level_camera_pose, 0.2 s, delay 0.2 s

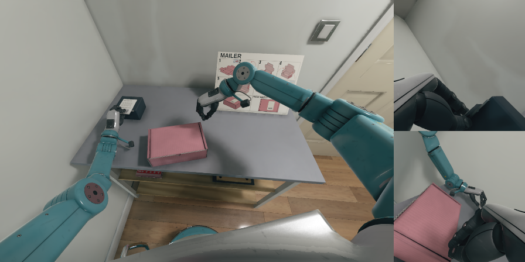R 34 429 415, -10 100 0, -100 -10 2, 0, tips 15 41 124, 21 51 126, 4 49 125. L -371 500 521, -5 42 91, 3 91 -42, 0, tips 15 -38 125, 21 -53 126, 4 -54 126. Base. Camera 580, 0 78 62, 100 0 0
R509607354490600500400490502000t500500500i500500500m500500500 L407625380495542591503591458000t500500500i500500500m500500500 B500500500

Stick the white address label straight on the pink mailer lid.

Rt501504499i499498499 L407624380495542590503591458000t501487495i499512496m500505497
